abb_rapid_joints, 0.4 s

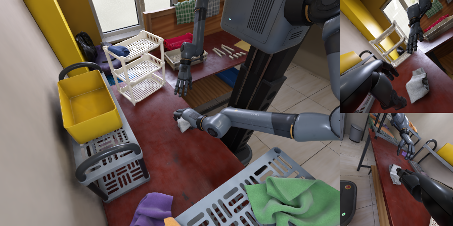R joints -35 69 -43 121 -12 -8 34, 231 -218 78, 4 5 -100, 68 74 6, 28, tips 57 103 74, 33 143 96, 6 153 101, -22 144 97. L joints 29 57 -86 110 43 1 -5, 376 25 101, 10 -37 -93, -24 89 -38, 59, tips 17 -9 124, 27 -85 125, 6 -85 125, -16 -86 121. Torso joints 801. Base. Camera 666 444 743, -29 -59 -75, -88 47 -3
T_ROB_R: MoveAbsJ [-34.6,69.3,-42.9,120.8,-11.7,-7.7,33.7], vmax, fine, tool0;
T_ROB_R: g_MoveTo 28.2;
T_ROB_R: Set_thumb [57.5,103.2,74.0];
T_ROB_R: Set_index [33.3,142.7,96.1];
T_ROB_R: Set_middle [5.6,153.1,101.4];
T_ROB_R: Set_ring [-21.8,144.0,97.2];
T_ROB_L: MoveAbsJ [29.3,57.0,-85.8,110.4,43.3,0.7,-5.4], vmax, fine, tool0;
T_ROB_L: g_MoveTo 59.2;
T_ROB_L: Set_thumb [16.7,-9.0,123.6];
T_ROB_L: Set_index [27.0,-84.5,125.0];
T_ROB_L: Set_middle [5.6,-84.7,124.6];
T_ROB_L: Set_ring [-16.1,-85.7,120.6];
Set_torso [800.7];
Set_base [0.0,0.0,0.0];

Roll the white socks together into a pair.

T_ROB_R: MoveAbsJ [-56.5,54.1,-26.1,119.9,-18.5,6.9,27.6], vmax, fine, tool0;
T_ROB_R: Set_thumb [57.6,103.1,74.0];
T_ROB_R: Set_index [33.7,142.6,96.1];
T_ROB_R: Set_middle [5.6,152.7,101.3];
T_ROB_R: Set_ring [-22.4,144.6,96.7];
T_ROB_L: MoveAbsJ [32.9,52.3,-94.3,103.8,43.1,13.0,-6.4], vmax, fine, tool0;
T_ROB_L: g_MoveTo 59.9;
T_ROB_L: Set_thumb [16.9,-8.3,123.9];
T_ROB_L: Set_index [27.1,-84.8,125.0];
T_ROB_L: Set_middle [5.6,-84.4,124.5];
T_ROB_L: Set_ring [-16.4,-85.6,120.6];
Set_base [0.0,0.1,0.0];
